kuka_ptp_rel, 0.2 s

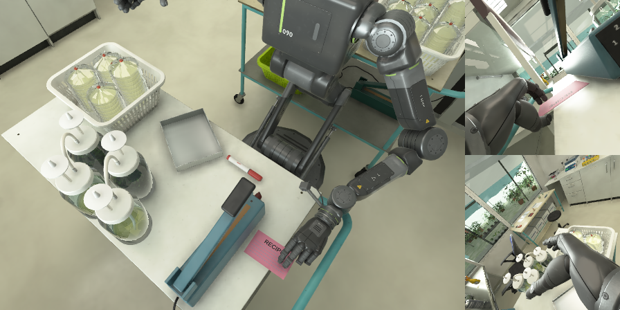R joints 106 60 -56 136 -121 110 -25, 424 -245 1290, 82 41 -39, 38 -91 -16, 96, tips 15 -12 123, 21 106 124, 4 106 125, -13 107 122, -28 104 102. L joints 12 46 -27 94 -44 -16 92, 571 321 842, 72 -7 -69, -69 6 -72, 29, tips 15 -25 124, 23 -68 125, 6 -68 125, -10 -40 66, -21 -39 60. Torso joints 302. Camera 800 324 1675, -41 -33 -85, -62 78 -1

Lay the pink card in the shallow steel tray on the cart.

L: PTP_REL {A1 0.29, A2 0.38, A3 -0.34, A4 0.23, A5 0.59, A6 -0.27, A7 -0.19}
L: GRIP(20.0)
L: SET_thumb({thumb_x 0.9, thumb_y -5.7, thumb_z -0.5})
L: SET_index({index_x -0.5, index_y 4.8, index_z -0.5})
L: SET_middle({middle_x 0.0, middle_y 5.1, middle_z 0.0})
